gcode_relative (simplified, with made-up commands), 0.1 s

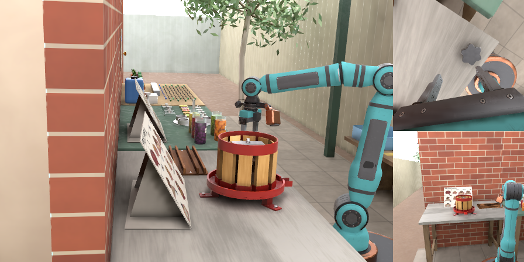R 477 -209 97, 0 1 -100, -80 -61 -1, 78. Camera 1168 1720 594, -22 -95 -23, -98 22 4

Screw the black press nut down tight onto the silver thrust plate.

G91 G1 X-2.7 Y-8.0 Z-5.2 A0.1 B0.1 C-0.7 S77.7
